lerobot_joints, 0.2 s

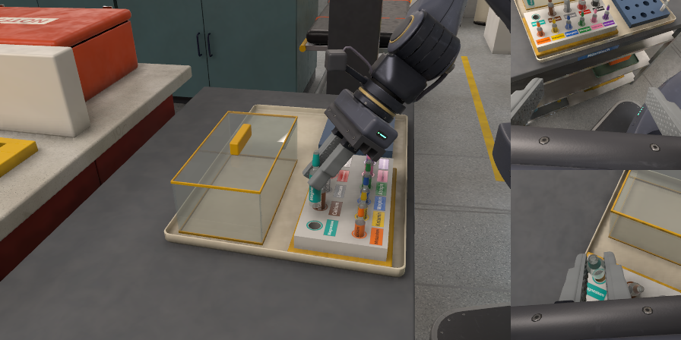R joints -23 53 21 78 104 -49 73, 612 85 935, 63 6 -77, 10 -100 1, 17. L joints -11 -36 -19 125 13 65 116, 274 218 1081, 43 -61 -66, -77 -63 8, 110. Torso joints 448. Camera 745 650 1287, -7 -86 -51, -99 11 -4
{"right_j1.pos": -23.3, "right_j2.pos": 53.3, "right_j3.pos": 20.6, "right_j4.pos": 78.4, "right_j5.pos": 103.9, "right_j6.pos": -48.8, "right_j7.pos": 73.1, "right_grip.pos": 15, "left_j1.pos": -10.9, "left_j2.pos": -36.2, "left_j3.pos": -19.3, "left_j4.pos": 125.4, "left_j5.pos": 13.4, "left_j6.pos": 65.3, "left_j7.pos": 115.9, "left_grip.pos": 100, "t1.pos": 448.1}

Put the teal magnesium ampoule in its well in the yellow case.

{"right_j1.pos": -23.2, "right_j2.pos": 55.0, "right_j3.pos": 18.8, "right_j4.pos": 80.2, "right_j5.pos": 100.9, "right_j6.pos": -46.0, "right_j7.pos": 77.0, "right_grip.pos": 12, "left_j1.pos": -11.0, "left_j2.pos": -36.2, "left_j3.pos": -19.4, "left_j4.pos": 125.4, "left_j5.pos": 13.5, "left_j6.pos": 65.4, "left_j7.pos": 115.8, "left_grip.pos": 100, "t1.pos": 448.2}
